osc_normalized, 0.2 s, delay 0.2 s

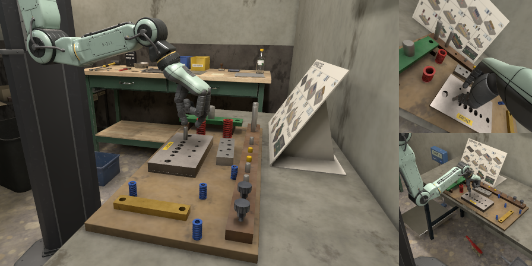R 390 388 104, -4 -6 -100, 61 79 -8, 8, tips 19 37 149, 21 76 150, 8 52 90, -13 48 80. Base. Camera 1065 107 321, -86 39 -33, 41 91 2

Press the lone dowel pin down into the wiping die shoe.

[0.003, -0.003, -0.073, -0.022, 0.004, 0.000, 0.86, 0.000, 0.000, 0.000, 0.000, 0.000, 0.000, 0.000, 0.000, 0.000, 0.000, 0.000, 0.000, 0.000, 0.000, 0.000]
